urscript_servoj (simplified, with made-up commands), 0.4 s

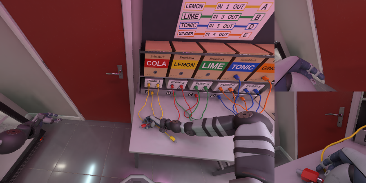R joints 89 42 38 106 -24 3 -50, 452 -51 14, -16 71 -68, 93 35 15, 16, tips 14 20 105, 13 60 105, 5 37 62, -8 34 55. L joints 128 112 73 139 70 30 -3, 402 410 189, 53 -37 -77, -57 -82 0, 16, tips 13 -19 104, 13 -60 105, 6 -36 63, -8 -34 55. Torso joints 812. Base. Head 0 45. Camera 134 1 648, 71 0 -71, 0 -100 0
right: servoj([1.5605, 0.7390, 0.6577, 1.8515, -0.4257, 0.0540, -0.8690])
right: rq_move(204)
right: set_thumb([0.014, 0.020, 0.105])
right: set_index([0.013, 0.060, 0.105])
right: set_middle([0.005, 0.037, 0.062])
right: set_ring([-0.008, 0.034, 0.055])
left: servoj([2.2268, 1.9586, 1.2663, 2.4296, 1.2217, 0.5162, -0.0463])
left: rq_move(204)
left: set_thumb([0.013, -0.019, 0.104])
left: set_index([0.013, -0.060, 0.105])
left: set_middle([0.006, -0.036, 0.063])
left: set_ring([-0.008, -0.034, 0.055])
set_torso([0.812])
set_base([0.000, 0.000, 0.0000])
set_head([0.0012, 0.7851])

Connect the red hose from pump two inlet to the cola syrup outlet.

right: servoj([1.5590, 0.7376, 0.6581, 1.8507, -0.4251, 0.0562, -0.8690])
right: rq_move(223)
right: set_thumb([0.013, 0.025, 0.105])
right: set_index([0.013, 0.055, 0.105])
right: set_middle([0.005, 0.036, 0.062])
left: servoj([2.2268, 1.9574, 1.2657, 2.4283, 1.2212, 0.5162, -0.0464])
left: set_index([0.013, -0.059, 0.105])
left: set_middle([0.006, -0.037, 0.062])
left: set_ring([-0.008, -0.034, 0.056])
set_base([0.000, 0.000, 0.0003])
